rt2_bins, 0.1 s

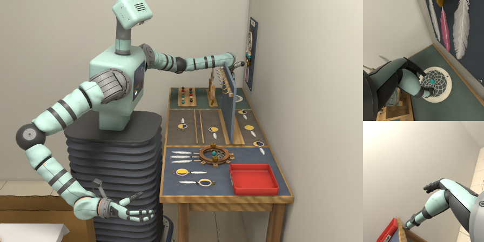R 233 -509 84, 85 53 8, 53 -85 -5, 81, tips 13 -10 103, 18 89 104, 3 90 105. L 518 648 100, 31 -8 -95, 24 -96 16, 22, tips 12 -15 104, 13 -64 105, 5 -37 62. Base. Camera 462 -1386 798, -12 90 -42, 99 13 0

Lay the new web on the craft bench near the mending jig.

0 128 128 128 128 128 128 0 128 128 128 128 128 128 128 128 128 126 135 116 135 127 136 185 128 128 128 128 128 128 128 128 128 128 128 128
